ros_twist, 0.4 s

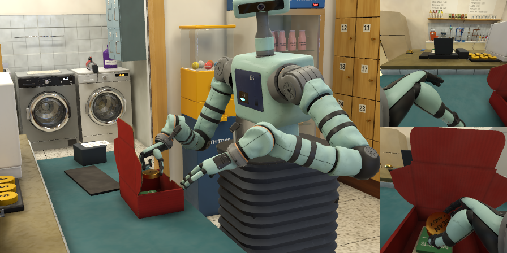R 459 3 109, 15 62 -77, 97 -24 0, 35, tips 13 7 105, 13 71 106, 5 38 53. L 421 326 180, 24 -66 -71, -94 -35 0, 81, tips 13 10 103, 18 -89 104, 3 -90 105. Base. Camera 874 1444 588, -35 -91 -21, -93 37 -2

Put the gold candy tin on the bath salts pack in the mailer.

right_twist: {linear: {x: 0.002, y: 0.005, z: -0.021}, angular: {x: 0.01, y: -0.01, z: 0.00}}
right_gripper: {position: 0.019}
right_thumb: {thumb_x: 0.000, thumb_y: 0.000, thumb_z: 0.000}
right_index: {index_x: 0.000, index_y: 0.000, index_z: 0.000}
right_middle: {middle_x: 0.000, middle_y: 0.000, middle_z: 0.000}
left_twist: {linear: {x: 0.000, y: 0.000, z: 0.000}, angular: {x: 0.00, y: 0.00, z: 0.00}}
left_gripper: {position: 0.081}
left_thumb: {thumb_x: 0.000, thumb_y: 0.000, thumb_z: 0.000}
left_index: {index_x: 0.000, index_y: 0.000, index_z: 0.000}
left_middle: {middle_x: 0.000, middle_y: 0.000, middle_z: 0.000}
cmd_vel: {linear: {x: 0.000, y: 0.000}, angular: {z: 0.000}}
